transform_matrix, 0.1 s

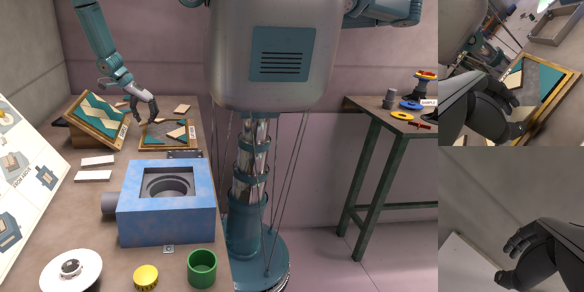R 369 -310 212, 0 0 -100, 100 -1 0, 32, tips 15 23 124, 24 70 125, 7 70 126. L 54 408 66, 4 -1 -100, 18 98 0, 23, tips 16 -28 124, 24 -67 125, 7 -65 125. Base. Camera -956 294 490, 87 -14 -47, -14 -99 5
right matrix: 0.007 1.000 -0.002 0.369 1.000 -0.007 0.003 -0.310 0.003 -0.002 -1.000 0.212; gripper: 0.032; thumb: 0.015 0.023 0.124; index: 0.024 0.070 0.125; middle: 0.007 0.070 0.126
left matrix: -0.983 0.181 0.041 0.054 0.181 0.983 -0.012 0.408 -0.043 -0.004 -0.999 0.066; gripper: 0.023; thumb: 0.016 -0.028 0.124; index: 0.024 -0.067 0.125; middle: 0.007 -0.065 0.125
base: 0.000 0.000 0.000

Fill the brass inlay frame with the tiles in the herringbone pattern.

left matrix: -0.993 0.112 0.042 0.053 0.112 0.994 -0.009 0.391 -0.043 -0.004 -0.999 0.052; gripper: 0.008; thumb: 0.017 -0.040 0.121; index: 0.023 -0.061 0.123; middle: 0.006 -0.060 0.124
